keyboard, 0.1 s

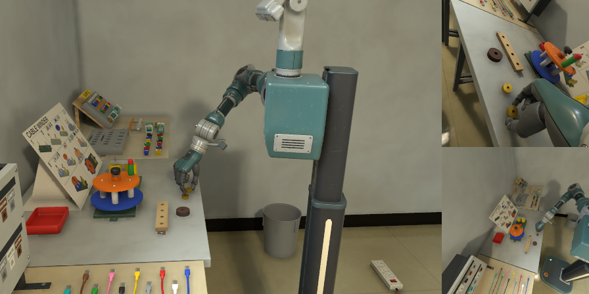R -102 621 1341, 0 100 0, -71 0 -70, 14, tips 16 26 124, 15 66 126, 7 43 74, -10 40 66, -21 40 60. Base. Camera 1456, 1 32 95, 100 -3 0

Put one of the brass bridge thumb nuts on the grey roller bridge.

> x14 thumb 0 1 0 index 0 -1 0
